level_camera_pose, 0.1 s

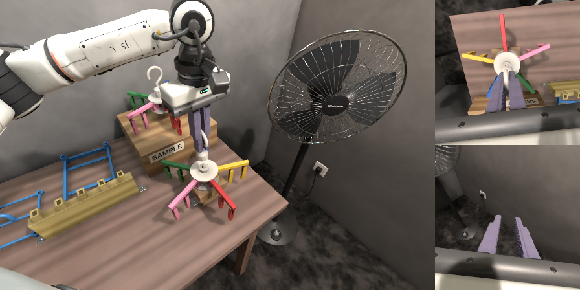R 653 331 104, 30 64 70, 92 0 -39, 28. L -39 331 345, 0 100 0, -79 0 -62, 7. Base. Head 18 44. Camera 547, 0 69 72, 100 0 0
R663583276530564570592500461028 L490583336500600500421500438007 B500500500 E500500

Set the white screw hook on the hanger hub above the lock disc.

L491585336500600500421500438000 E499500
